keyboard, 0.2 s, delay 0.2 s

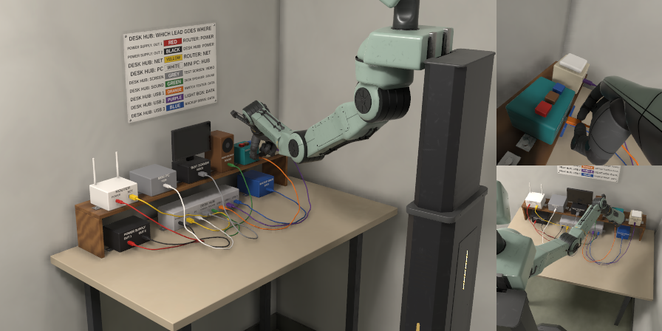R 37 806 2491, -24 95 19, 68 2 74, 0, tips 20 43 128, 24 69 131, 8 54 76, -14 52 67. Base. Camera 1760, 0 32 95, 100 0 0

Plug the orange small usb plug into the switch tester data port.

> thumb 1 0 -1
